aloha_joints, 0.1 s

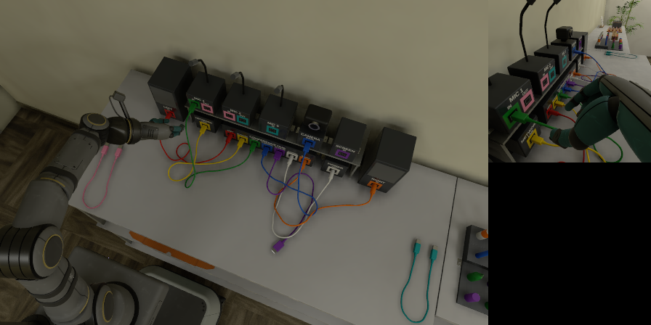R joints -27 10 -7 106 117 -57 -20, 551 24 186, 71 0 -70, -1 -100 0, 19, tips 12 17 104, 13 62 105, 5 36 62. Torso joints 494. Base. Camera 165 -349 1000, 39 17 -91, 37 -93 -1
[-0.474, 0.177, -0.128, 1.854, 2.040, -0.991, -0.342, 0.24, 0.012, 0.017, 0.104, 0.013, 0.062, 0.105, 0.005, 0.036, 0.062, 0.494, 0.000, 0.000, 0.000]

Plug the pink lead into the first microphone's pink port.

[-0.539, 0.183, -0.082, 1.908, 2.020, -1.042, -0.234, 0.24, 0.013, 0.017, 0.104, 0.013, 0.062, 0.105, 0.005, 0.036, 0.061, 0.494, 0.000, 0.000, 0.000]
